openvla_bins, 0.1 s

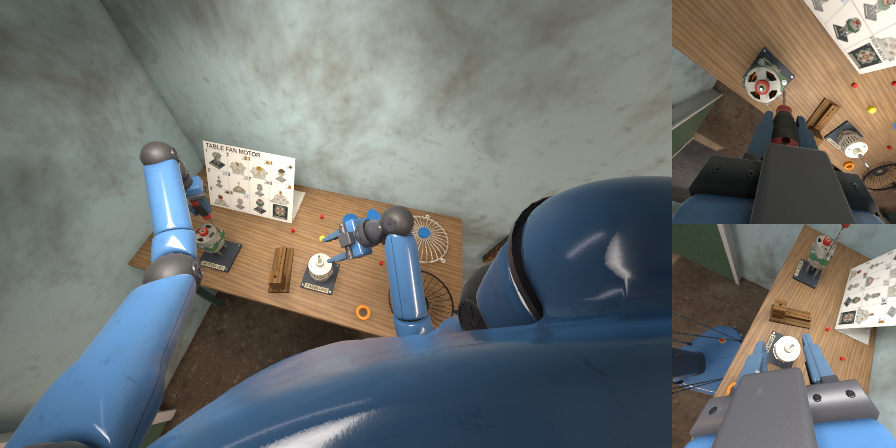R -15 73 695, -69 35 64, -25 -94 24, 50. L -438 -47 795, 0 53 84, 96 -24 15, 31. Base. Camera 1752, 0 -54 -84

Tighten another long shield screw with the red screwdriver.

128 128 128 128 128 128 137 128 135 124 128 105 93 0 128 128 128
